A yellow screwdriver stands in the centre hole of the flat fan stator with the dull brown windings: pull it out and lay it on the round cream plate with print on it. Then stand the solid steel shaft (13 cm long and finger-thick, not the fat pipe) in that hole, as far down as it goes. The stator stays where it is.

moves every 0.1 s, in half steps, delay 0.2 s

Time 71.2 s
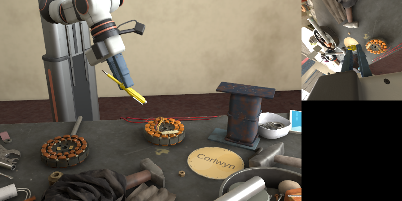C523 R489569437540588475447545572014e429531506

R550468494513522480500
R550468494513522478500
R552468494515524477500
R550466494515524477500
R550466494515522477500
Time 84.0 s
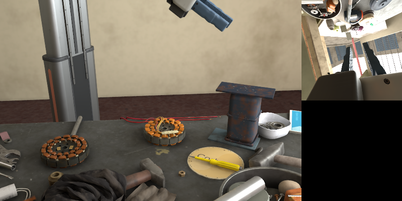C523 R541531426575555464543500590030e464487504

hold
hold
hold
R497498505
R493508505495496505500
R486524504486492512500
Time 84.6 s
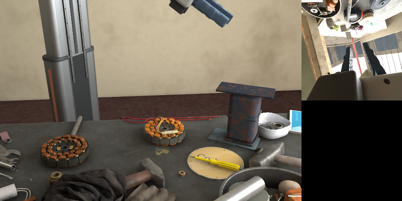C523 R541530426575555464543500590030e464486504

R480542503477486522500e495530507
R472556504470480529500e493544507
R464568505463474536500e491546507
R456578505456468543500e489550510
R449590508453462550500e484554513
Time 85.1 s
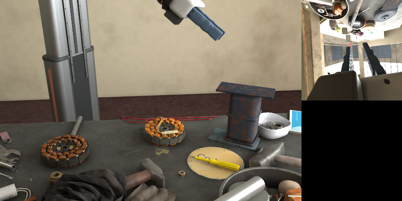C523 R536542426569561462529525593030e463494505

R439598511448456557500e482564517
R429602515445448563500e475568522
R420604518446440571500e469568525
R413604524445432577500e464570528
R405602529446426581500e457570533
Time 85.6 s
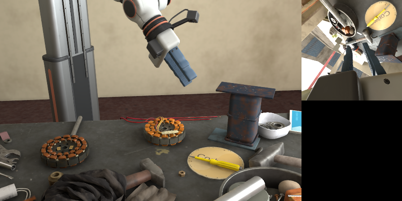C523 R519569428550574455465565568030e457512510

R400596534448420585500
R395590540453416588500
R394582547455412592500
R392574551460408593500
R393564555464408595500
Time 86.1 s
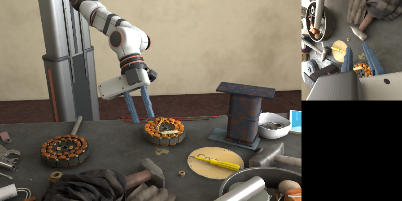C523 R492596437524581446403519485030e442531521

R395552557468408594500
R398542560474408595500
R404532563478410592500
R411524564479414590500
R417516563483418588500
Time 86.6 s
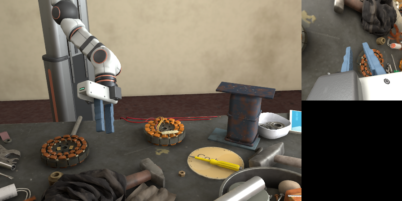C523 R464611453505576435473438426030e421541537

R424510560486422583500
R434504557489428576500
R441500554491436570500
R449496550492442564500
R456494545493448558500
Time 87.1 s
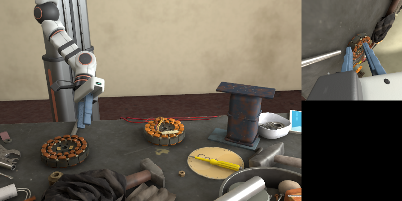C523 R443614470500568427573450454030e402540551

R463492538493456550500
R473492533494464541500
R480494525497474531500
R486496516499482520500
R493498509500490512500
